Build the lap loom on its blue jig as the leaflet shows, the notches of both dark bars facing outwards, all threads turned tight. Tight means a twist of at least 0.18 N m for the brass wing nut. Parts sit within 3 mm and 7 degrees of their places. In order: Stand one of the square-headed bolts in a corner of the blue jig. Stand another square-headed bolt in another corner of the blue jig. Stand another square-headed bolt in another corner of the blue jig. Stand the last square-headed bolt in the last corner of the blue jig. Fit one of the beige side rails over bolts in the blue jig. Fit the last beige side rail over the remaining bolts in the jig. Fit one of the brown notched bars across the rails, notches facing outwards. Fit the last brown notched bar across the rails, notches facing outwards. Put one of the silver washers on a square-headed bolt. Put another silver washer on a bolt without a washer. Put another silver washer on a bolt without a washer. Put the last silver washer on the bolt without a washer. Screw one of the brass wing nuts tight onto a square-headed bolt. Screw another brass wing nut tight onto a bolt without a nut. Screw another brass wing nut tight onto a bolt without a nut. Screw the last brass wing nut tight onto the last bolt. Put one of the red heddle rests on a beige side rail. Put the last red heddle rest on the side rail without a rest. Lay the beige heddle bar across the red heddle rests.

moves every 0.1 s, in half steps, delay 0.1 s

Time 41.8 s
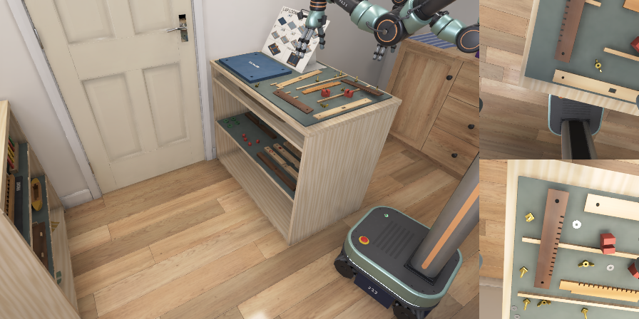C539 R664616587500600500427500432126t500425646i512574647m488574647e715583531 L571600548500600500573500568126t500575645i512426647m488426647e619563488

R502498498 L502498498
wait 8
R502498500500502500500t500501500i500499500m500499500 L502502496500502500500
R502504502500514500500t500509500i500491500m500491500 L498526484498512500500
R503508506500530500500t500512500i500488500m500488500 L497556468496524502500
R505514510500548500500t500511500i500489500m500489500 L496586446492540503500
R507516513502560500500t500508499i500490499m500490499 L497604432490550501500
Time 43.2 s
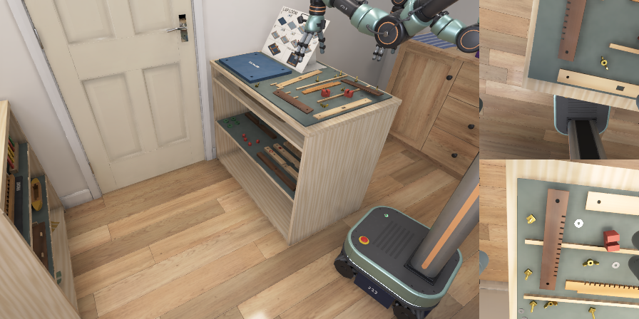C539 R665617587500600500421500439116t500433646i512566647m488566647e716583531 L570606545500600498578501562126t500575645i512426647m488426647e620565486

R510520515502566500500t500507500i500489500m500489500 L500614422488556501500
R512522517502570500500t500506500i500489500m500489500 L505620411488560499500
R512520517500570500500t500506500i500488500m500488500 L510618404488562499500
R512520517500570500500t500507499i500489496m500489496 L510610402488562497500
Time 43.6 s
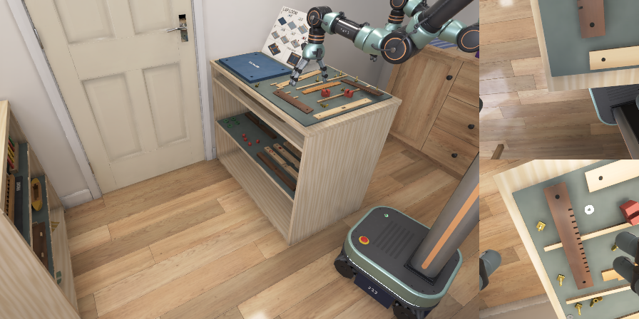C539 R666622591501600500402501480093t500442646i512553647m488553647e719583534 L570629530497600491596505527126t500575645i512426647m488426647e624574475

R512520517500572502500t500508500i500489492m500489492 L515610396486564498500
R514520517500570502500t500508500i500487485m500487485 L517600396485562496500
R514520517500572500500t500509497i500488487m500488487 L524598387483566494500
R514518519500572500500t500509494i500489492m500489492 L526592385483566492500
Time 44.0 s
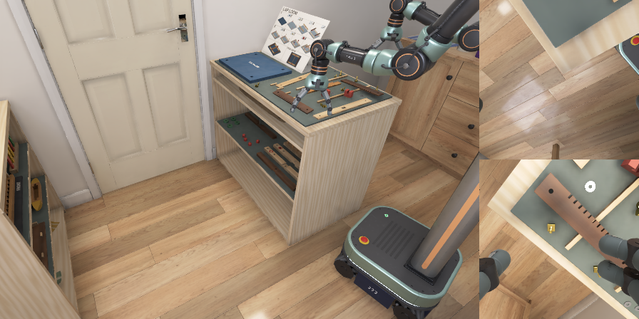C539 R668626594500600500404500529069t500451646i512537639m488537639e722583537 L572651509494598483599503484126t500575645i512426647m488426647e629580461

R514516517502566500500t500509490i500490497m500490497 L530586386483566492500
R514516515502564500500t500512486i500489499m500489499 L534584384485568490500
R513514513500556500500t500511489i500494499m500494499 L541578391486568485500
R511512511500548500500t500508494i500495500m500495500 L550572400490568483500
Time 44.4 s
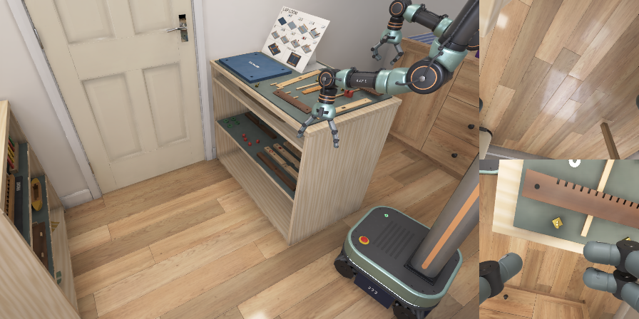C539 R671630598501600500429500570043t500464636i512524631m488524631e725583540 L577670486490596475580493441126t500575645i512426647m488426647e635584447

R509508509500538500500t500506498i500497500m500497500 L559566415494568483500
R507506507500530500500t500505500 L567564426498568482500
R506502503500518500500t500505500 L576562436502568482500
L580558441506568481500
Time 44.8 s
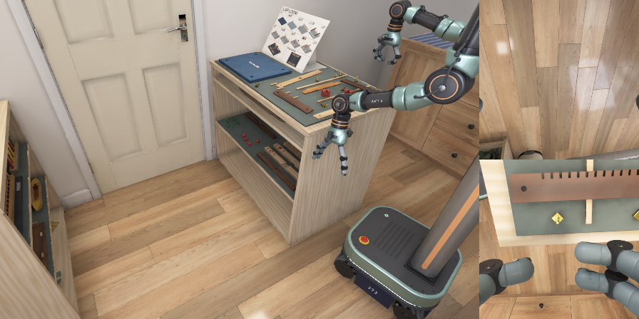C539 R673632600501600500452501587029t500473629i512519631m488519631e726582542 L589684468490596475542482411126t500575645i512426647m488426647e642585435

Rt500507498i500496498m500496498 L584552443506568481500
R500498498t500501500i500499500m500499500 L586546440506568483500
Rt500505498i500496498m500496498 L592542436506568485500
Rt500501501i500502501m500502501 L591538434506568485500
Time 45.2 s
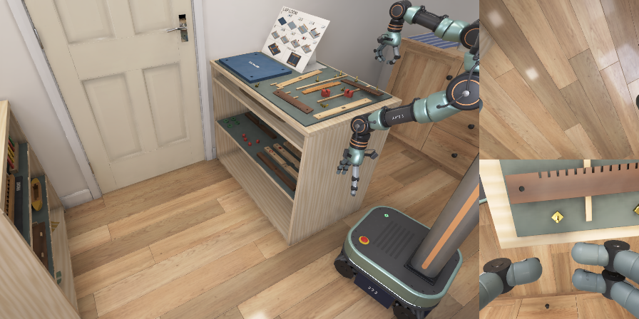C539 R673633600501600500454501589020t500479628i512517630m488517630e726582542 L605696456492598483493483402126t500575645i512426647m488426647e652584425

L589532434507566487500
L584524435507562491500
L574516442507554493500
L565512449506546495500
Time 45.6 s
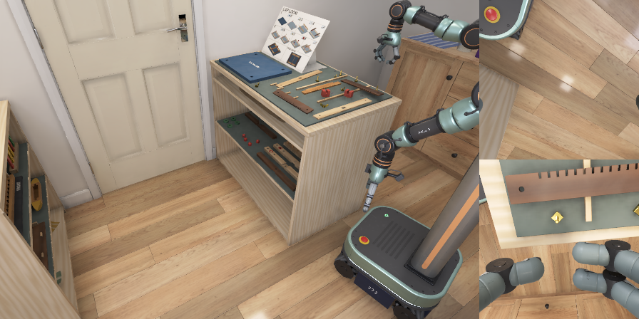C539 R673633600501600500454501589021t500480629i512518630m488518630e726582542 L624703442495599491448489415126t500575645i512426647m488426647e661581415

L550506458504536498500
L543504465504530498500
L524500481
hold
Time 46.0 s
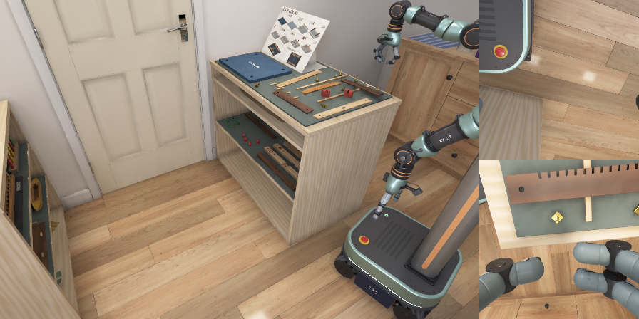C539 R673633600501600500454501589021t500480629i512518631m488518631e726582542 L635705434496600495427493432126t500575645i512426647m488426647e666577410

L500500500500500500500
hold
hold
hold
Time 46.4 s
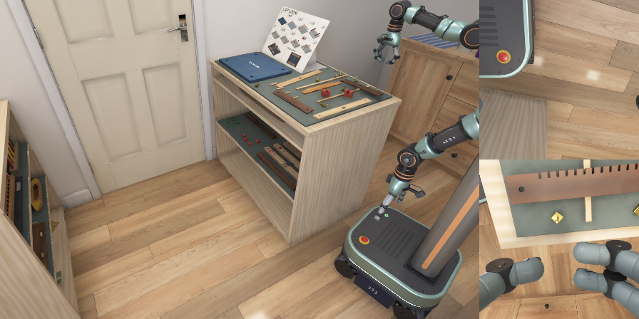C539 R673633600501600500454501589021t500480629i512518631m488518631e726582542 L636705433496600496425494434126t500575645i512426647m488426647e667577409

hold
R502498498
R504498498
hold
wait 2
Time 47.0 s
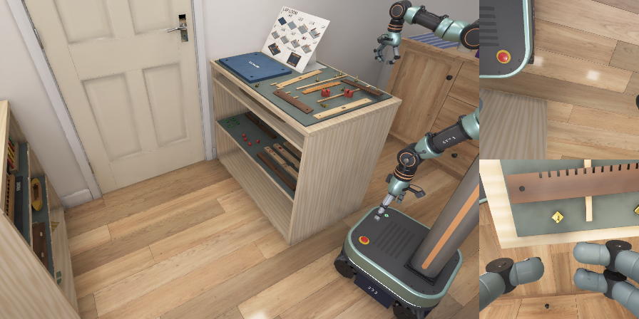C539 R673633600501600500454501589021t500480629i512518631m488518631e726582542 L636705433496600496425494434126t500575645i512426647m488426647e667577409

R500502498 L502502498
R500514498e502518498 L502516498e500518500
R502532498e502536500 L500534500e500536500
R502548498e502548500 L498548500e498548502
R500552500e502546498 L500552500e495550507
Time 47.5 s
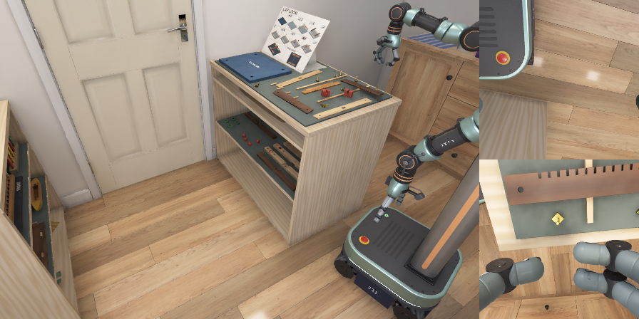C539 R673636600501600500454501589021t500480629i512518631m488518631e726585542 L636708433496600496425494434126t500575645i512426647m488426647e666580409

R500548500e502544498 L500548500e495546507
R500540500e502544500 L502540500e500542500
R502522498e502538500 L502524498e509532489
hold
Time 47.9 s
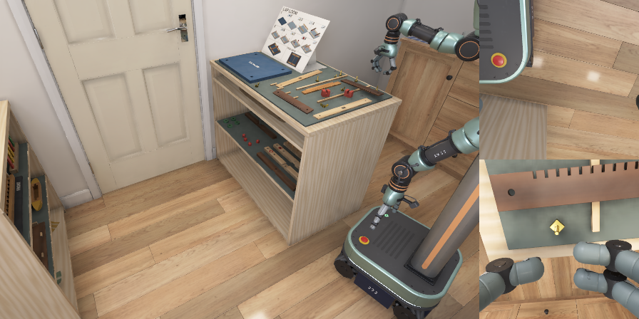C539 R673646600501600500454501589021t500480629i512518631m488518631e726594542 L636718433496600496425494434126t500575645i512426647m488426647e666590410

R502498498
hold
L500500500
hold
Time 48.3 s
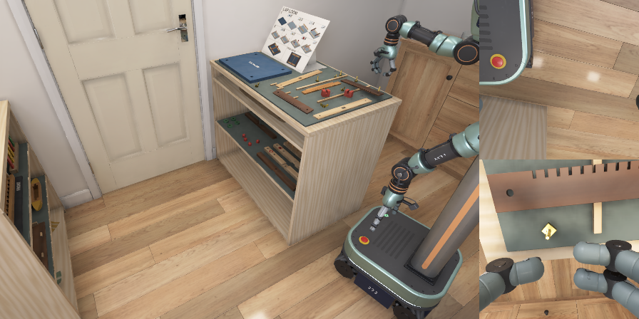C539 R673647600501600500454501589021t500480629i512518631m488518631e726597542 L636720433496600496425494434126t500575645i512426647m488426647e667592409

hold
R513506487500498502500
R525514471
R538520460502496500500
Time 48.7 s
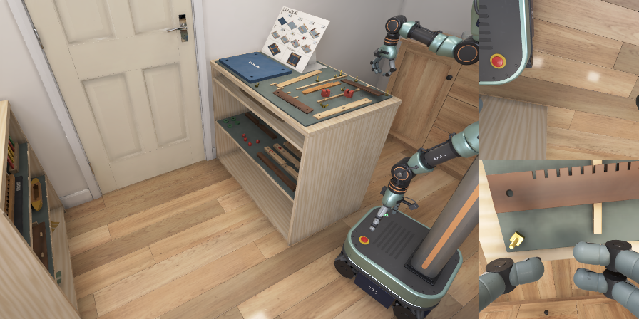C539 R674648600500600500454501589021t500480629i512518631m488518631e727597542 L636720433496600496425494434126t500575645i512426647m488426647e667592409

R539522456502496500500
R538522458500496502500
R529518467500496502500
R518510482
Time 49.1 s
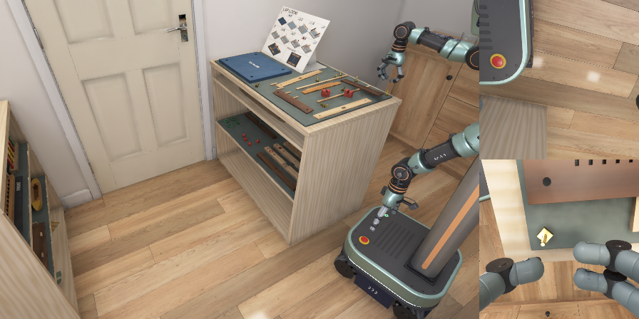C539 R681652591500600500451500587021t500480629i512518631m488518631e736599534 L636720433496600496425494434126t500575645i512426647m488426647e667592409

R507504491
hold
hold
hold
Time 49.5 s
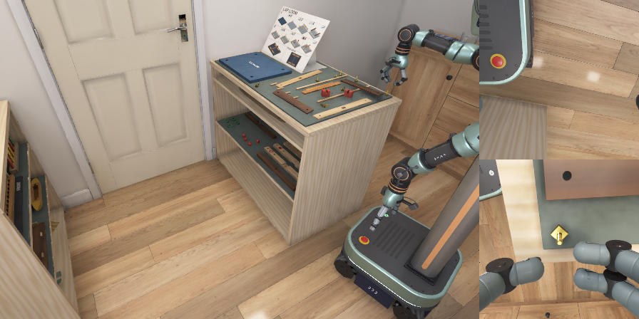C539 R683654589499600501450499587021t500480629i512518631m488518631e739600531 L636720433496600496425494434126t500575645i512426647m488426647e667592409

hold
R502518498
R502538496
R502550496500502498500
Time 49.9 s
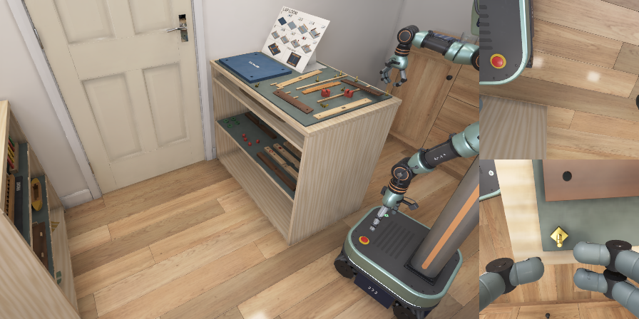C539 R683656589499600500450499587021t500480629i512518631m488518631e738600531 L636720433496600496425494434126t500575645i512426647m488426647e667592409

R500548498
R500540500500500500500
R500532498
R502516498
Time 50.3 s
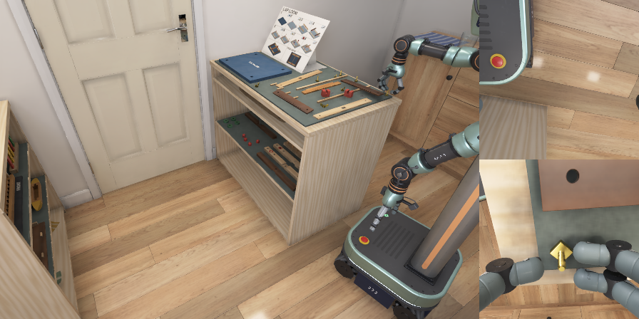C539 R683666588500600500451500587021t500480629i512518631m488518631e737600530 L636720433496600496425494434126t500575645i512426647m488426647e667592409

hold
R502500500
hold
hold
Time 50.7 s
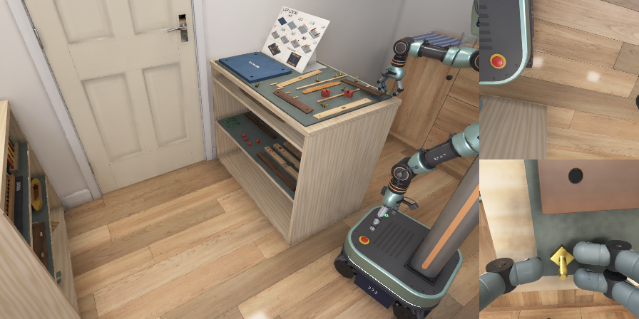C539 R683667588500600500451500587021t500480629i512518631m488518631e737600530 L636720433496600496425494434126t500575645i512426647m488426647e667592409

hold
hold
R500498500
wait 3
R500500500
R500504500
R500508500
R502508500
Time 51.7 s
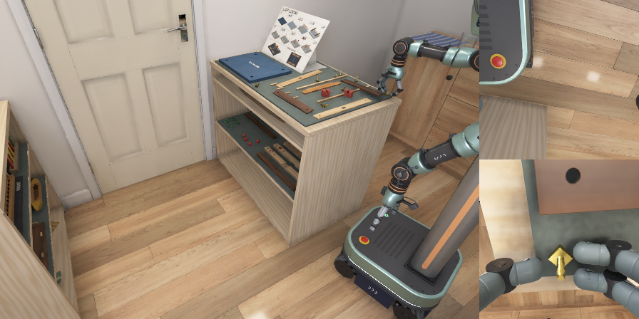C539 R683668588500600500451500587021t500480629i512518631m488518631e736600530 L636720433496600496425494434126t500575645i512426647m488426647e667592409

R502508500
R502508498
R500510498
R500508498
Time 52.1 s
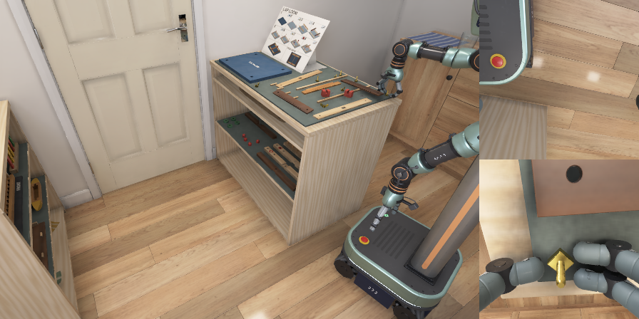C539 R683670588500600500451500587021t500480629i512518631m488518631e736600530 L636720433496600496425494434126t500575645i512426647m488426647e667592409

R500498498
hold
R500498500
hold
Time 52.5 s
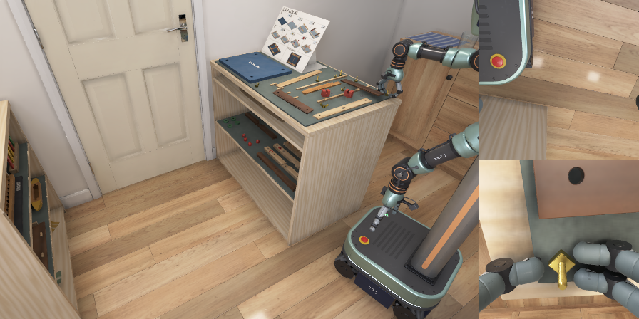C539 R683670588500600500451500587021t500480629i512519631m488519631e736600530 L636720433496600496425494434126t500575645i512426647m488426647e667592409

hold
hold
R502496500
R502492500500502502500
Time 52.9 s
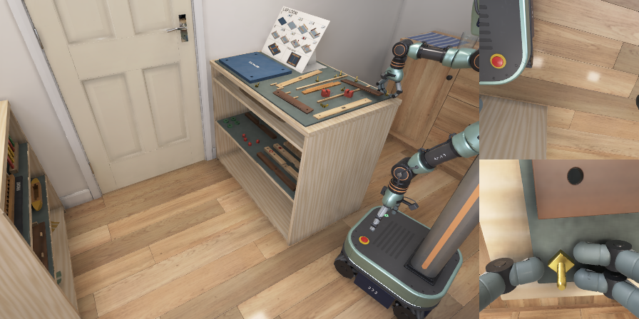C539 R683670588500600500451500587021t500480629i512519631m488519631e736600530 L636720433496600496425494434126t500575645i512426647m488426647e667592409

hold
hold
hold
Rt500505500i500496500m500496500
Ri500495500m500495500
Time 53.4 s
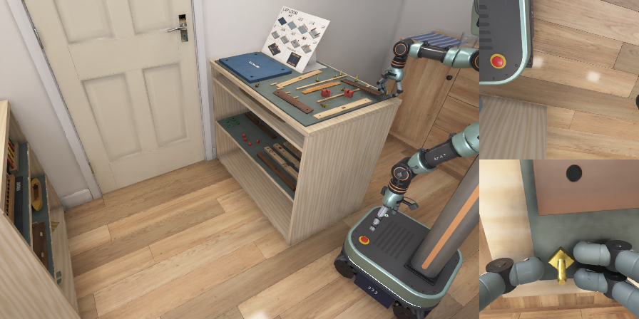C539 R683669588499600500452499587021t500480629i512519631m488519631e737600530 L636720433496600496425494434126t500575645i512426647m488426647e667592409

Rt500505500i500495500m500495500
Rt500503500i500495500m500495500
Rt500503500i500495500m500495500
Rt500503500i500498500m500495500
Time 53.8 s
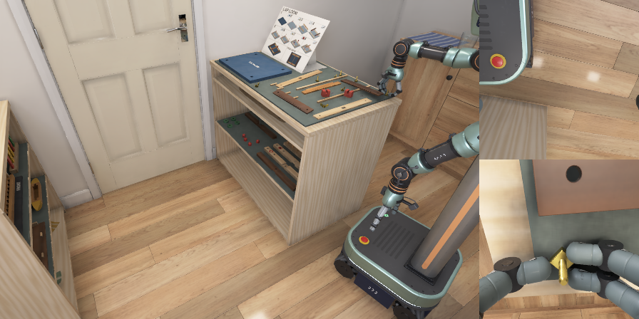C539 R683669588499600500452499587010t500485629i512513631m488513631e737600530 L636720433496600496425494434126t500575645i512426647m488426647e667592409

Rt500498500i500500499m500495500
R502500498t500500499i500499499m500499500
Rt500502498i500497498m500498498
Rt500504498i500496498
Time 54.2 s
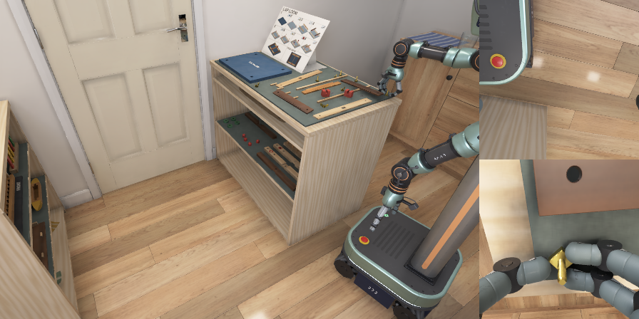C539 R683669588499600500452499587009t500485629i512513631m488509631e737600530 L636720433496600496425494434126t500575645i512426647m488426647e667592409

hold
R500494500i500495498m500498499
R500490500500500498500t500504498
R500484500
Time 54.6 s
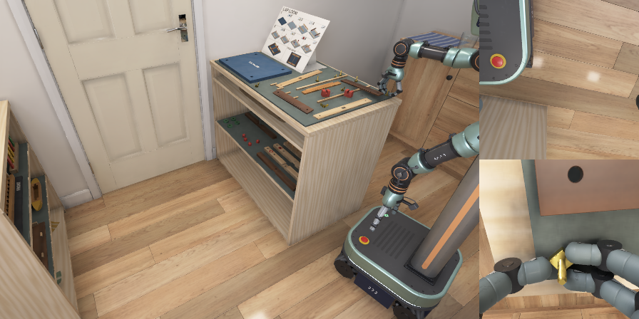C539 R683668588499600500452500587008t500486629i512513631m488509630e737600530 L636720433496600496425494434126t500575645i512426647m488426647e667592409

R500482498
R502478498
R502478498
R500482500
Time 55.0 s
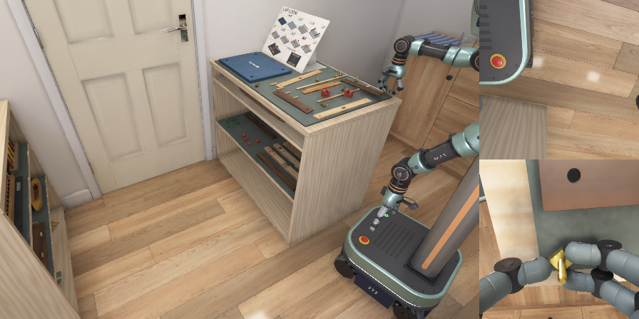C539 R683665588500600500452500587008t500486629i512513631m488509630e737600530 L636720433496600496425494434126t500575645i512426647m488426647e667592409

Rt500505498i500494497
hold
hold
R502472500t500505497m500497499
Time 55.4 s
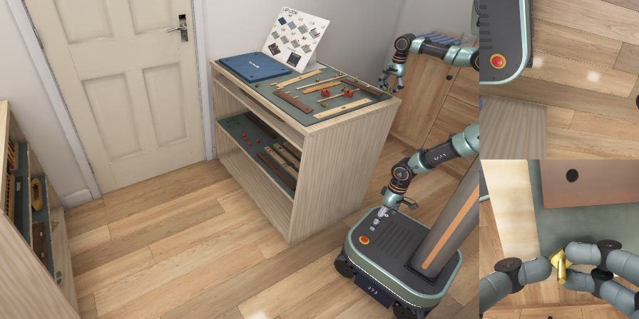C539 R683663588500600500452500587008t500486630i512513631m488509630e737600530 L636720433496600496425494434126t500575645i512426647m488426647e667592409

R507446505500502502500
R527442531500506504500
R553460561499512506500i500493496
R567478581499516508500
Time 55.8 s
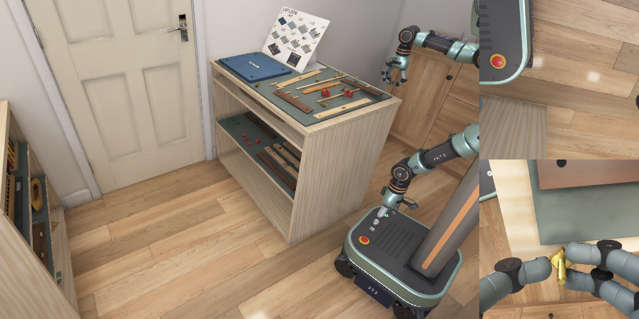C539 R687655592498600500454499589008t500486630i512513631m488509631e741599533 L636720433496600496425494434126t500575645i512426647m488426647e667592409

R574492589499518510500
R574498589499518510500
R574498587499518510500
R569498585499518510500
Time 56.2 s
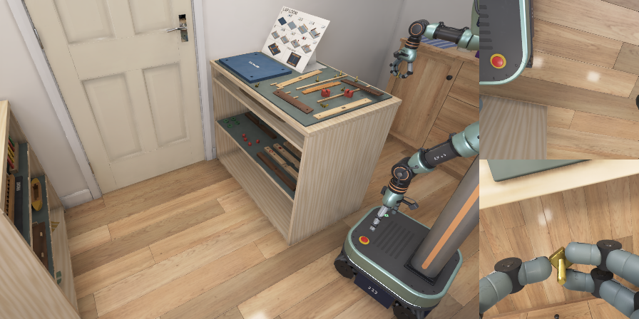C539 R702653610492600500466497594008t500486630i512513631m488509631e758591550 L636720433496600496425494434126t500575645i512426647m488426647e667592409

R571498585499518508500
R574498587499518508500
R569498585497518510500
R569498583497516510500
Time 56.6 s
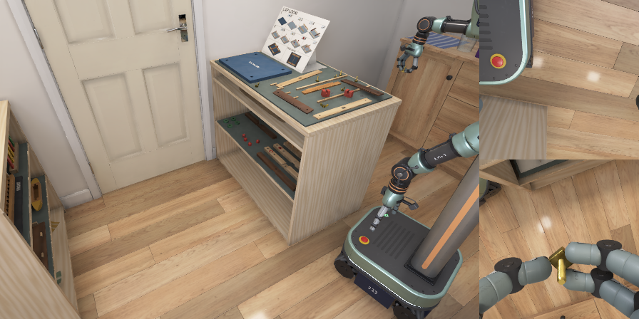C539 R716653628485599500478497598008t500486630i512513631m488509631e766581561 L636720433496600496425494434126t500575645i512426647m488426647e667592409

R565498578499516508500
R555498564501514506500
R539498548500510504500
R523496526500504502500
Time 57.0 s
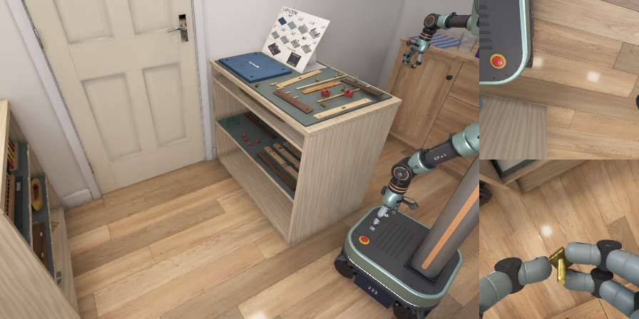C539 R728653643479598500489498599008t500486630i512513631m488509631e765575570 L636720433496600496425494434126t500575645i512426647m488426647e667592409

hold
R502498496500500500500
hold
hold
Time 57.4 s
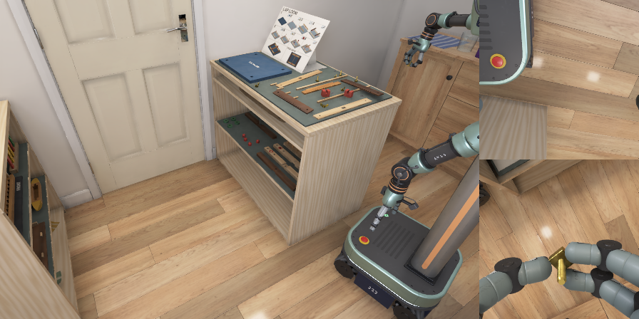C539 R730653645478598500490498599008t500486630i512513631m488509631e764573572 L636720433496600496425494434126t500575645i512426647m488426647e667592409

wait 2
R498498498
hold
Rm500498500
hold
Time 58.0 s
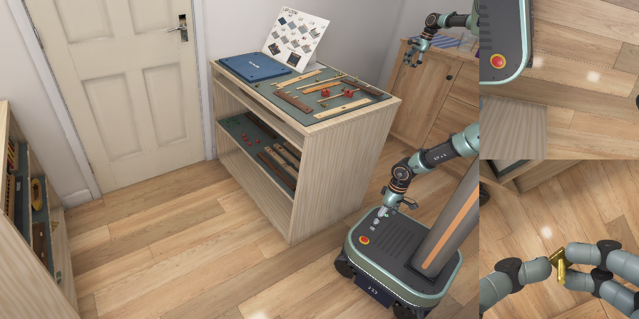C539 R730653645479598500490498599008t500486630i512513631m488509631e764573572 L636720433496600496425494434126t500575645i512426647m488426647e667592409

hold
B501502500
B503506501
B505513501
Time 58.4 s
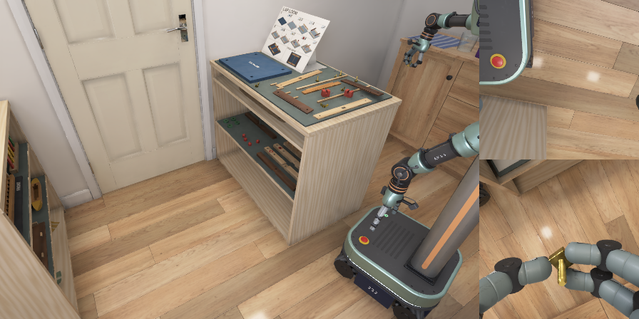C539 R730653645478598500490498599008t500486630i512513631m488509631e764573572 L635720433496600495425494434126t500575645i512426647m488426647e666592409

B508520502
B512528503
R495494494 B515535504
B517541504
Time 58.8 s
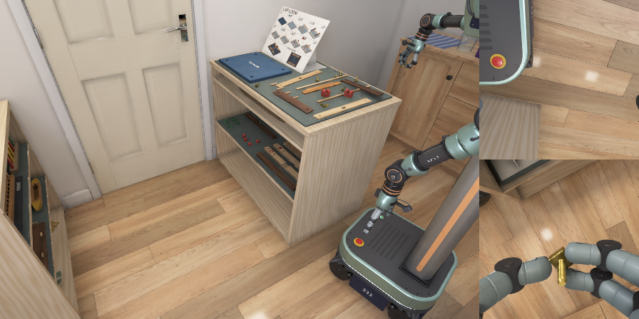C539 R720653642478598500489498599008t500486630i512513631m488509631e756573569 L627719429495600495426494434126t500575645i512426647m488426647e659592406

B519546504
B522552505
B524556505
B526561506
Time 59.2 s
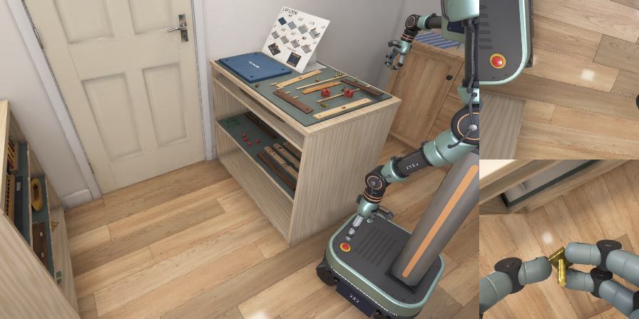C539 R698653635478598500488498599008t500486630i512513631m488509631e736573563 L607720421496600495426494433126t500575645i512426647m488426647e641592398

B527565506
B528568507
B528569507
B529570507
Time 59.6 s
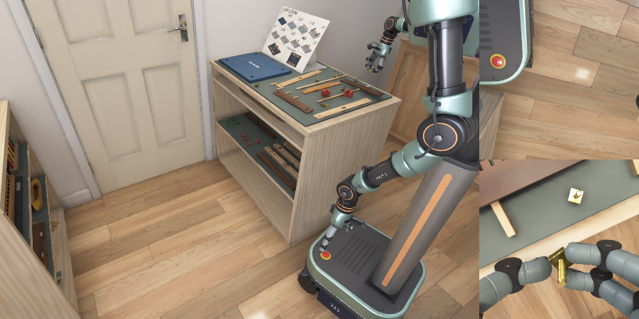C539 R667653624479598499486498599008t500486630i512513631m488509631e708573554 L581720409496600495428494431126t500575645i512426647m488426647e616592388

B529569506
B530571507
B529569507
B528568507
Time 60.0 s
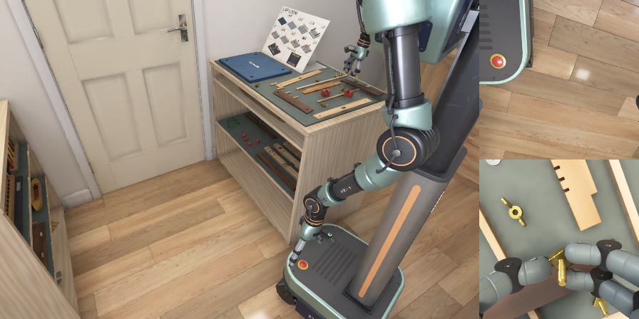C539 R635653613478598499484498599008t500486630i512513631m488509631e677573543 L553720395496600495429494430126t500575645i512426647m488426647e589592375

B527564506
B526562506
B525559506
B522553505
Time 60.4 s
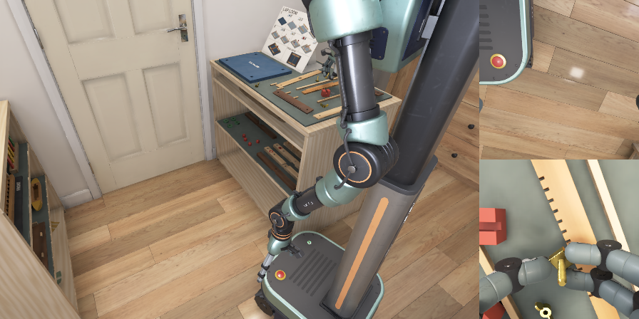C539 R605653601479598499483498598008t500486630i512513631m488509631e648573532 L527720382496600495430494429126t500575645i512426647m488426647e563592362

B520548505
B517542504
B515537504
B513531503
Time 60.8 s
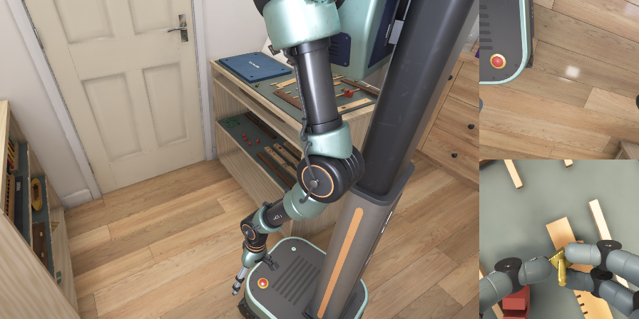C539 R584653592479598498481498598008t500486630i512513631m488509631e627573523 L509720373496600495431494428126t500575645i512426647m488426647e544592353

B510524502
B507516501
B504509501
B503503500
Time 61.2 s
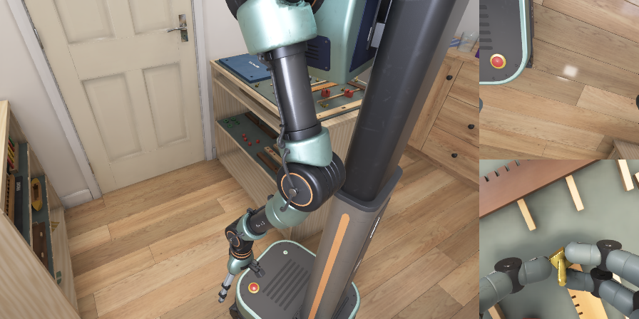C539 R574653588479598498481498598008t500486630i512513631m488509631e616573519 L500720368496600495432494427126t500575645i512426647m488426647e534592348

B505500499
B511499497
B518498496
B525497494
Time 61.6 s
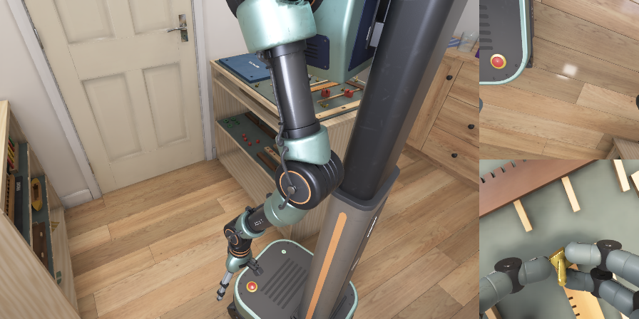C539 R574653590478598498481497598008t500486630i512513631m488509631e614573520 L499719370496600495431494428126t500575645i512426647m488426647e531592349

B532497492
B538497490
B544496489
B548495488
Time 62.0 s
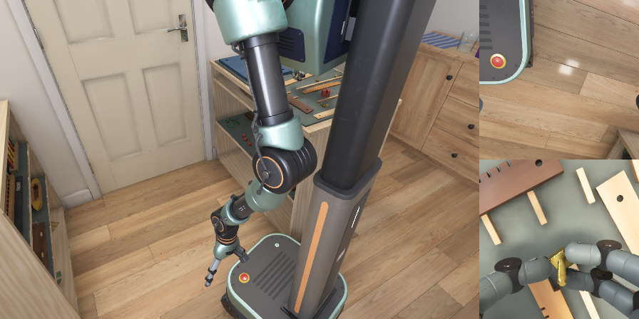C539 R568653600478598499483498599008t500486630i512513631m488509631e608573528 L488720382496600495430494429126t500575645i512426647m488426647e522592358

B553495487
B558495486
B563494484
B566493483
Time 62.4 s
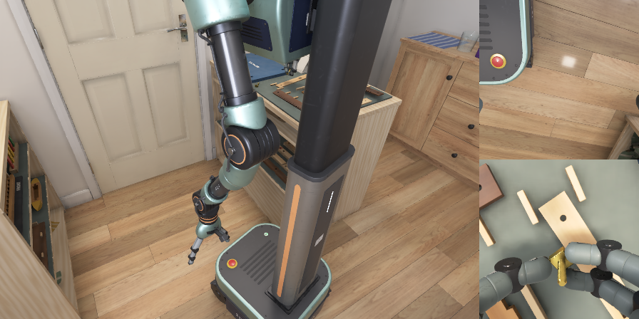C539 R561653616478598500487497599008t500486630i512513631m488509631e598573541 L472720401496600496427494432126t500575645i512426647m488426647e506592375

B569492483
B572492482
B574492481
B575492481
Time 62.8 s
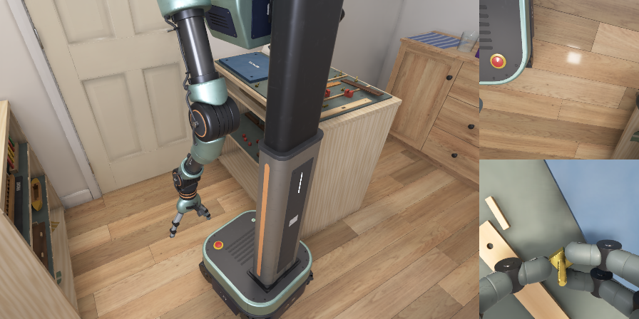C539 R552653637478598501492498600008t500486630i512513631m488509631e585573561 L452720427496600496423494436126t500575645i512426647m488426647e485592400

B576492481
B577492481
B577493481
B577492481
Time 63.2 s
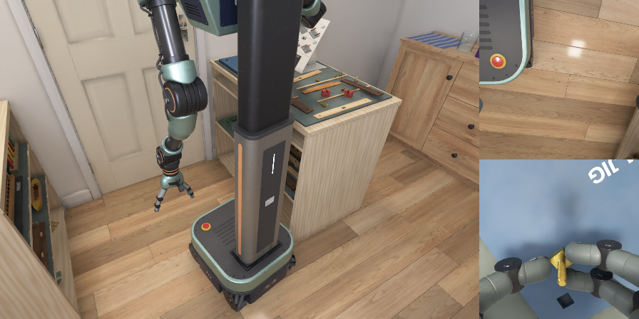C539 R543653661479598502498498600008t500486630i512513631m488509631e573573582 L432720457495600496420494440126t500575645i512426647m488426647e464592427

B575492481
B573492481
B570493482
B568493483
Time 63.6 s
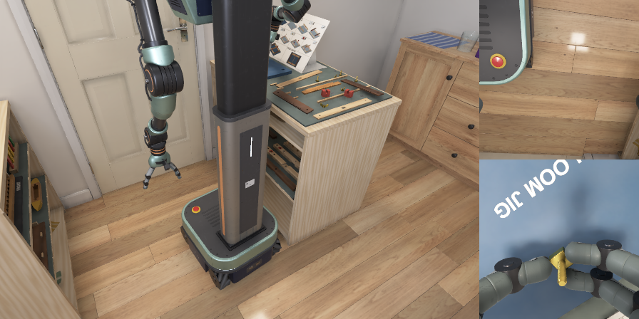C539 R536653685479598503503498600008t500486630i512513631m488509631e561573605 L414720487495600496417494445126t500575645i512426647m488426647e444592456

B564493484
B561494485
B558494486
B551495487
